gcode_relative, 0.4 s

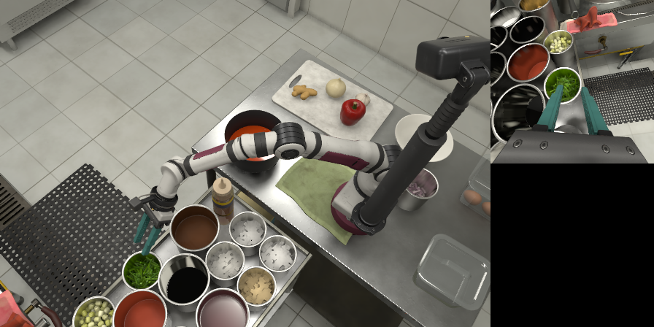R 376 533 130, -1 65 -76, 96 -21 -19, 36. Camera -35 636 1156, 31 -40 -86, -76 -65 3

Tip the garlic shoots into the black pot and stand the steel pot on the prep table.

G91 G1 X6.0 Y5.2 Z-11.5 A1.5 B1.4 C-3.8 S35.8
